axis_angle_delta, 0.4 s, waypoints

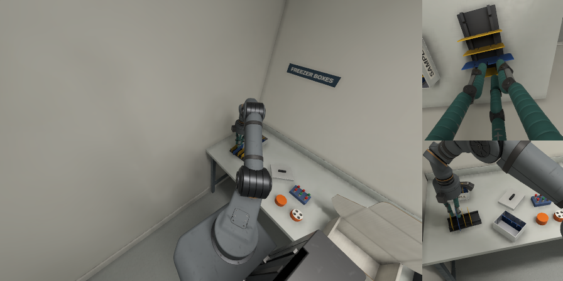R 500 -441 103, 0 0 -100, -65 76 0, 24. Base. Camera 8 124 862, 59 -38 -71, -54 -84 0

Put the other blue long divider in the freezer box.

position: 0.1 0.1 -4.5; rotation: -0.14 -0.87 0.47 0.1
